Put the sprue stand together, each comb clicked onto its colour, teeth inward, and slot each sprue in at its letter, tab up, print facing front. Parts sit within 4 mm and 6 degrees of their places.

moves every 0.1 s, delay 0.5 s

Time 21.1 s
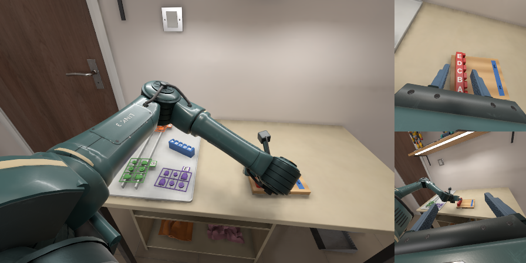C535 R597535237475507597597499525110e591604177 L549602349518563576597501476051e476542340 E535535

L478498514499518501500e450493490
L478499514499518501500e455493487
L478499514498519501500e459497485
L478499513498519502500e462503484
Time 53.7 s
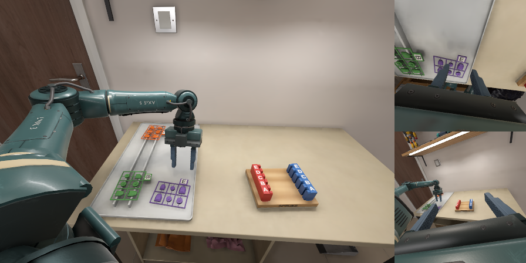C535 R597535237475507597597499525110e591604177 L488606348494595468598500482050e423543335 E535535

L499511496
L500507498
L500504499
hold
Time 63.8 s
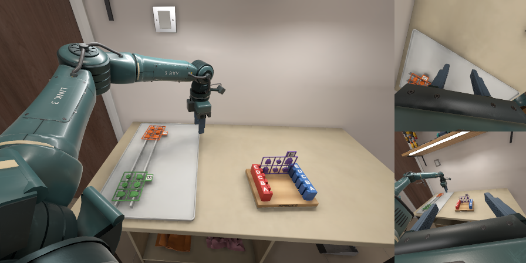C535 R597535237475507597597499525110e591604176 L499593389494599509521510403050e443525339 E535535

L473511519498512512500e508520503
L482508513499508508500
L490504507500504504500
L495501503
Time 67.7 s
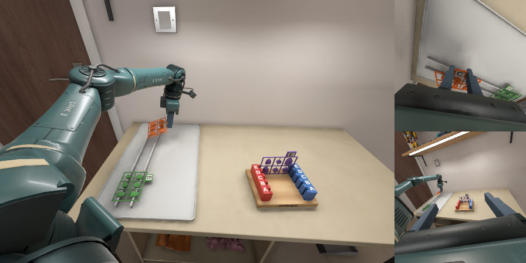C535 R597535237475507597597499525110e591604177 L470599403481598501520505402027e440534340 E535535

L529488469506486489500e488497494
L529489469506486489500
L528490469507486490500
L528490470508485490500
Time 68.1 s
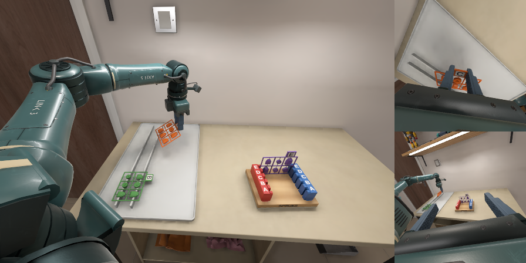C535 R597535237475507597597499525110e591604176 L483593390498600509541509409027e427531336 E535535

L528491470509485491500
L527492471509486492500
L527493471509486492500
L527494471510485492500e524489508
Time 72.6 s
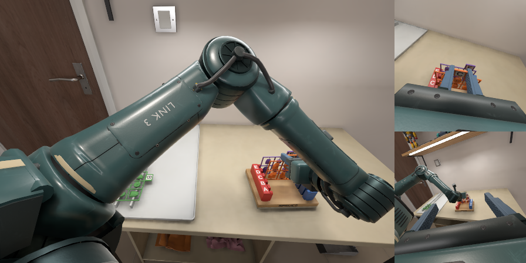C535 R597534237475507597597499525110e592604176 L567585341500543590600500500027e510520315 E535535

L500502499
hold
hold
L500502500500500500513
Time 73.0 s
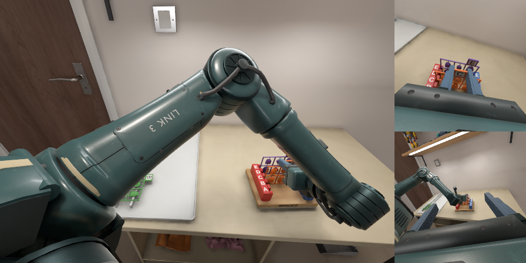C535 R597535237475507597597499525110e592604176 L567591341500543590600500500027e511523315 E535535

hold
L500502500
hold
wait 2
L500496496500500500530
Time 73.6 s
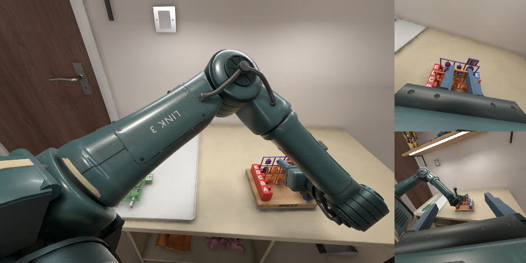C535 R597535237475507597597499525110e592604177 L567591341500542591600500500029e512524315 E535535

L500491491
L500484483
L500479476
L501476469
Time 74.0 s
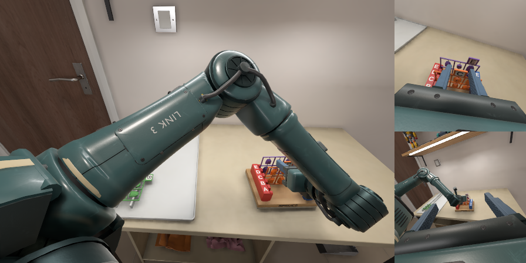C535 R597535237475507597597499525110e592604176 L567591340500542591600500500040e512524315 E535535

L501477465
L500482468
L500486474
L500491483
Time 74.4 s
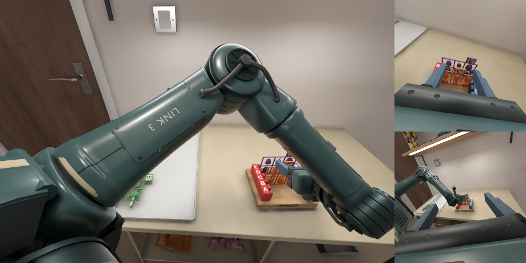C535 R597535237475507597597499525110e592604176 L567588336500542591600500500065e512522314 E535535

L501495491
L501498497
hold
L500500500
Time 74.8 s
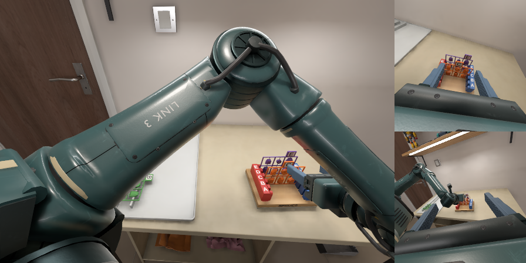C535 R597535237475507597597499525110e592604177 L567578321500542591600500500070e514517309 E535535

hold
hold
B499498502
B496492507
B493484515
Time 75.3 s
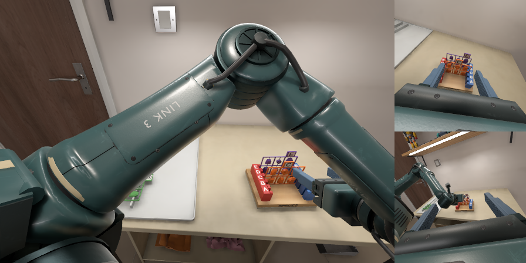C535 R597535237475507597597499525110e592604176 L568576317500542591600500500070e515515306 E535535

B490477522
B488472527
B487470528
B487469529
B488472527
B490477522
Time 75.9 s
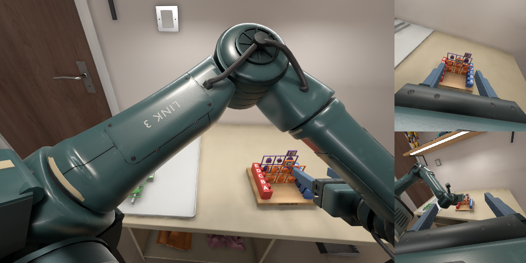C535 R597534237475507597597499525110e592604176 L568576317500542591600500500070e515515306 E535535

B492483516
B496492508
hold
hold
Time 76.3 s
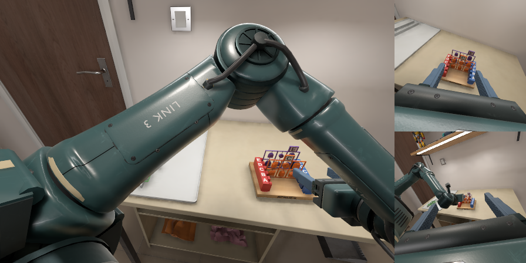C535 R597534237475507597597499525110e592604176 L568576317500542591600500500070e515515306 E535535

hold
hold
hold
L499500501500500500480
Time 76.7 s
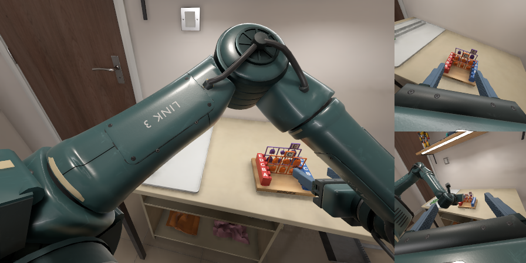C535 R597535237475506597597499525110e591604177 L567576318500542591600500500070e515516307 E535535

L496500503498502500500
L492500506494505501500
L485500510490509501500
L479500514486513502500
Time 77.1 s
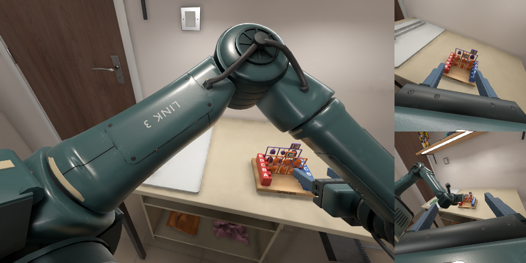C535 R597535237475507597597499525110e592604177 L568576317500542591600500500070e515515306 E535535

L475500517484515503500
L473502517483516505500
L472503517483516506500
L471504516483516506500e436500527
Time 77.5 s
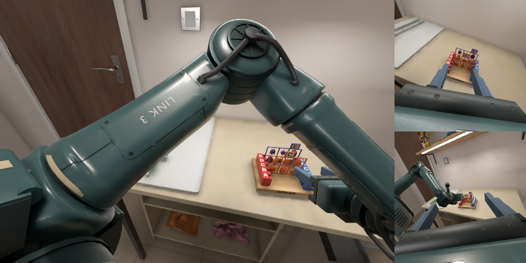C535 R597535237475507597597499525110e591604176 L566576318502544590600500498054e512514309 E535535

L470505516483516507500e437503520
L470505516484516508500
L470506517485516509500
L469507517485517510500
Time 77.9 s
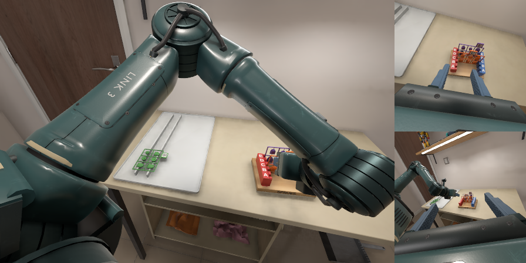C535 R597535237475507597597499525110e592604176 L555576326517565574597503475050e491509325 E535535

L469508516486517511500
L469508516487517511500
L468509517487517512500
L467510517488517513500e481508499
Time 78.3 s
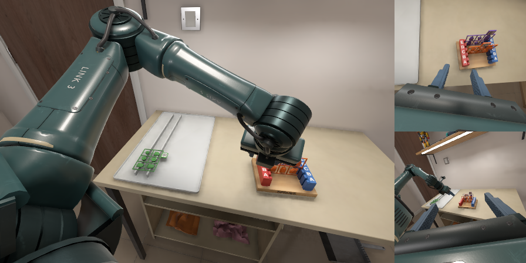C535 R597534237475507597597499525110e592604176 L544578332524581553589503454050e464511335 E535535

L466511518489517514500
L466511519490518514500
L465513519491518514500
L464514520492518515500
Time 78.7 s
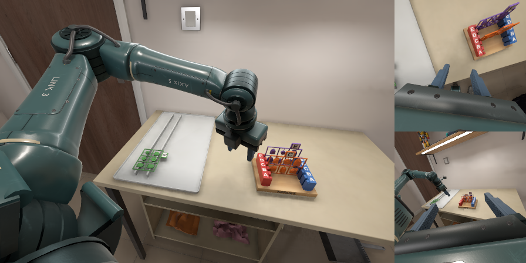C535 R597534237475507597597499525110e592604176 L529582340519595525572503431050e445518337 E535535

L465514520493518515500
L465515521494518515500
L464516522496518515500e505503502
L464516523497518516500
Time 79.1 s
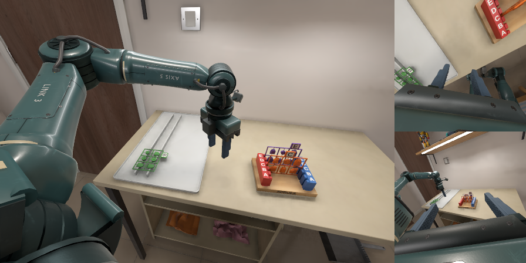C535 R597534237475507597597499525110e592604176 L514587348503600505552503414050e438522337 E535535

L464516523498519516500
L465518523499518515500
L467517522500516513500
L472515519501514512500
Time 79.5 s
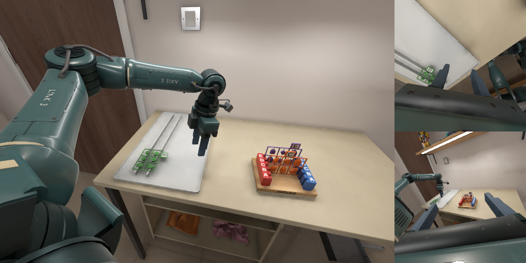C535 R597534237475507597597499525110e592604176 L498593357480598496527501404050e438526338 E535535

L482510513501510508500
L491505507500506504500
L496502503
hold
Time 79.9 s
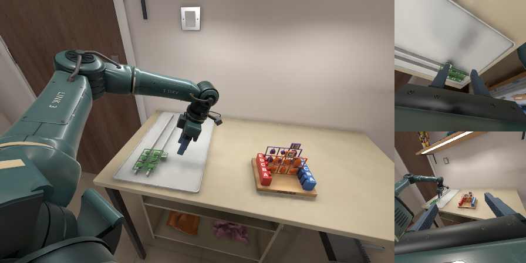C535 R597534237475507597597499525110e592604176 L482600367457590501499500400050e440528339 E535535

hold
hold
hold
L498504500
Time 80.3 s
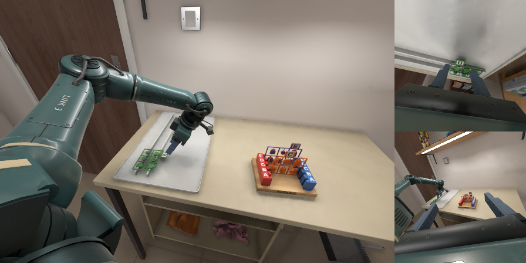C535 R597534237475507597597499525110e592604176 L473605373447584508484499401050e440530339 E535535

L495510500501500500491
L492518500
L489522500e495514501
L488521501e492514500
L489518501
L493513501
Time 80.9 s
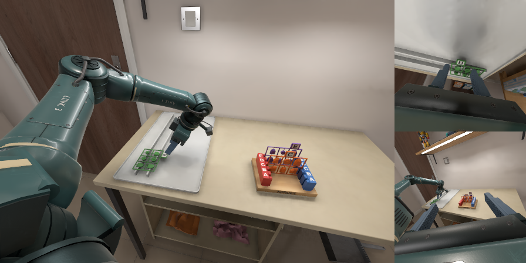C535 R597534237475507597597499525110e592604176 L473605373447584509483500401050e439530339 E535535

L496508501
hold
hold
L500500500500500500484
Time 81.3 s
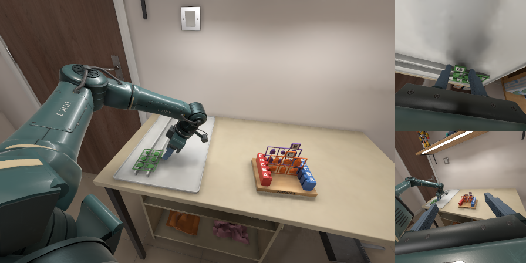C535 R597534237475507597597499525110e592604176 L468614373446584509483500401041e437535339 E535535

hold
hold
hold
hold
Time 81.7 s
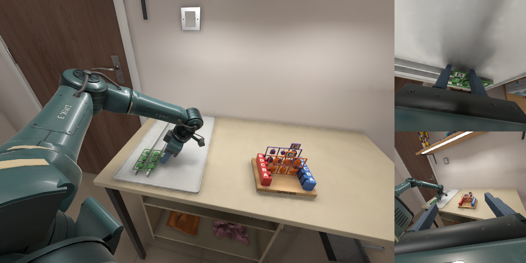C535 R597535237475507597597499525110e592604176 L466618374446584509483500401041e436537339 E535535

hold
L500494500500498498500
L501488499499496496500
L502479499499492492500
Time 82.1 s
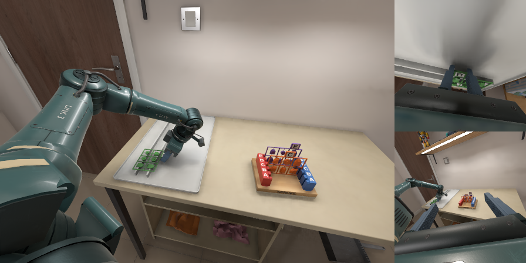C535 R597535237475507597597499525110e591604176 L466618374446584509483500401028e436537339 E535535

L505473497500489490500
L508471495501488488500
L513473493502487487500
L517478490503487487500
L521482488504487488500
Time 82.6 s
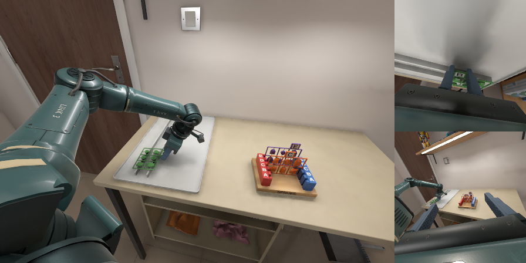C535 R597535237475507597597499525110e592604176 L466615374450586506488500401027e434536339 E535535

L525484486505487488500
L526486485505487488500
L526486485505487488500e494494496
L526486486505487487500
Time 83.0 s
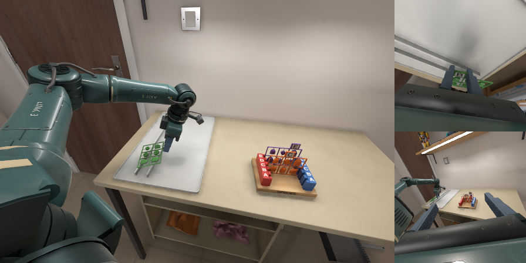C535 R597535237475507597597499525110e592604176 L471603371467594501507503400027e426533336 E535535

L526487486505487487500
L526487486506487488500
L527487486507487488500
L526488486507487488500
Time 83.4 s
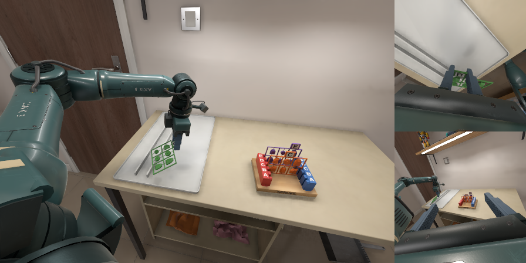C535 R597535237475507597597499525110e592604176 L482596365485599503527507404027e422532334 E535535

L525489486507487489500
L526490486507487489500
L526490487508487489500
L525491487509487490500
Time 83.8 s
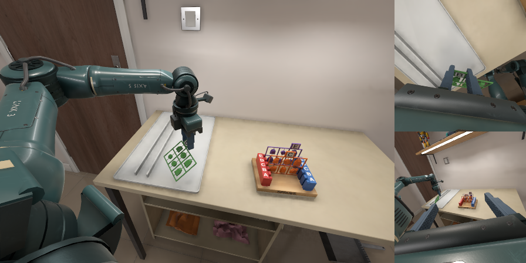C535 R597534237475507597597499525110e592604176 L494590359503599511547509412027e420530332 E535535

L525492487510486490500e516489505
L525493488510487490500
L524494488510487491500
L523495488510487491500
